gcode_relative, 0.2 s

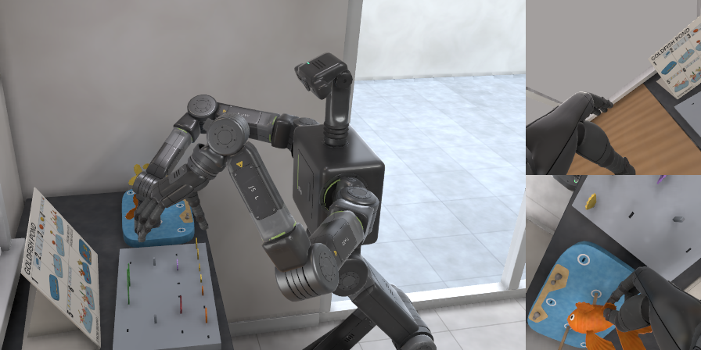R 482 -322 99, -2 -92 -39, 6 39 -92, 0, tips 15 36 124, 17 55 125, 6 45 63, -10 43 56, -22 42 51. L 455 381 481, 0 0 -100, -100 0 0, 96, tips 15 12 123, 21 -106 124, 4 -106 125, -13 -107 122, -28 -104 102. Base. Camera 500 1346 1089, -20 -87 -46, -98 20 3

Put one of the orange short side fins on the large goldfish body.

T1 G91 G1 X0.0 Y0.0 Z0.0 A0.0 B0.0 C0.0 S6.5
T1 M100 (thumb) -0.3 -6.0 0.0
T1 M100 (index) -0.9 6.2 -0.2
T1 M100 (middle) 0.0 -1.1 2.4
T1 M100 (ring) 0.3 -1.5 3.3
T1 M100 (little) 0.6 -1.0 3.1
T2 G91 G1 X0.1 Y-0.3 Z0.1
